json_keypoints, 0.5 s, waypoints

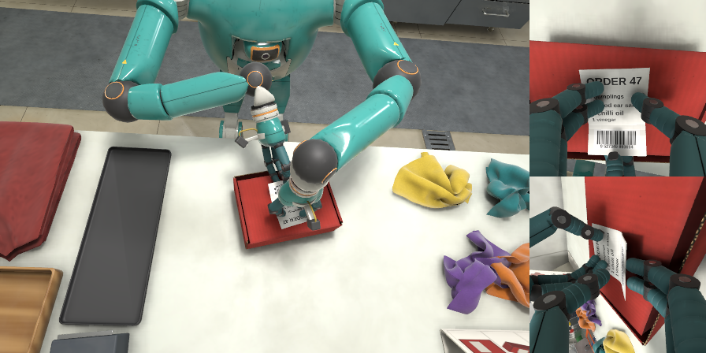R 554 50 108, 72 30 -62, -57 -25 -78, 17, tips 0 -17 145, 12 17 147, -12 18 147. L 627 68 95, 1 0 -100, 21 -98 0, 29, tips 0 24 145, 12 -23 147, -12 -23 147. Base. Camera 853 -47 742, -43 7 -90, 2 100 7
{"right": {"points": [467.6, 13.5, 183.1, 564.6, 54.7, 122.8, 543.3, 45.4, 93.7], "thumb": [0.0, -17.3, 145.0], "index": [11.5, 16.6, 146.6], "middle": [-11.5, 17.6, 146.6]}, "left": {"points": [626.6, 68.4, 214.7, 632.5, 44.3, 94.7, 622.3, 92.5, 94.7], "thumb": [0.0, 23.5, 145.3], "index": [11.5, -23.1, 146.5], "middle": [-11.5, -22.6, 146.9]}, "base": [0.0, 0.0, 0.000]}

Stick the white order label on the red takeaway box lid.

{"right": {"points": [467.7, -5.6, 181.8, 554.6, 54.0, 121.4, 535.6, 40.9, 92.4], "thumb": [0.0, -17.4, 145.0], "index": [11.5, 17.0, 146.6], "middle": [-11.5, 16.9, 146.6]}, "left": {"points": [627.4, 68.3, 206.9, 632.9, 43.0, 86.9, 622.1, 94.1, 87.0], "thumb": [0.0, 26.4, 146.2], "index": [11.5, -22.5, 146.7], "middle": [-11.5, -23.8, 147.7]}, "base": [0.2, 0.0, 0.000]}
